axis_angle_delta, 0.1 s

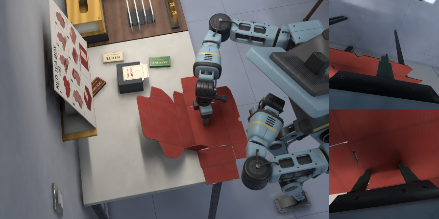R 506 -124 815, 0 0 -100, -1 100 0, 79. L 330 -2 824, 32 0 -95, -1 100 -1, 0. Base. Camera 766 784 2468, -5 -51 -86, -98 18 -5

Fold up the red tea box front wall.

right position: -0.1 -0.1 -1.1; rotation: 0.13 0.99 -0.05 0.2; gripper: 7.9
left position: 0.7 0.0 -4.3; rotation: 0.77 0.64 -0.06 0.6; gripper: 0.0
base: 0.0 0.0 0.0
